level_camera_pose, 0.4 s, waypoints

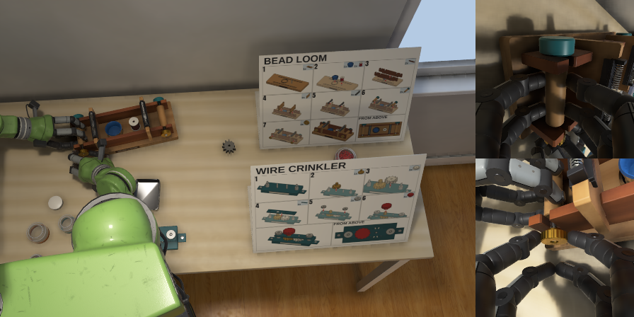R -435 1431 569, -54 64 54, 83 52 21, 25, tips 19 -20 146, 18 20 146, -18 7 143, -18 -7 143. L -453 1423 642, 74 65 18, 63 -76 15, 15, tips 18 16 145, 18 -15 145, -18 -15 145, -18 16 146. Base. Camera 1469, 0 93 37, 100 0 0
R391858392446564554583552521025t500500500i500500500m500500500r500500500 L387856411574565518563424515015t500500500i500500500m500500500r500500500 B500500500

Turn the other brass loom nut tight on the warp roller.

R393859393487576564597496525030t500497500i500502500m500503500r500497500 L387857410559579515577439519001t500480491i500527487m500527487r500469484
